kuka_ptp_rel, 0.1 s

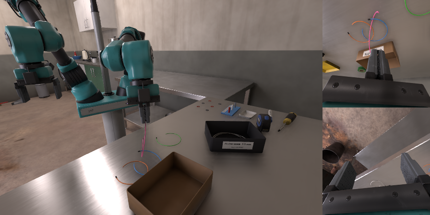R joints -2 21 111 -26 52 31, 551 -328 203, 0 0 -100, 20 98 0, 94. L joints -24 68 46 -22 63 15, 829 -45 151, 22 -7 -97, 29 96 -1, 2. Camera 1243 -208 363, -82 44 -37, 49 87 -4

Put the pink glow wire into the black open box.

L: PTP_REL {A1 -0.38, A2 -0.07, A3 0.37, A4 -0.03, A5 -0.35, A6 -6.69}
L: GRIP(0.0)
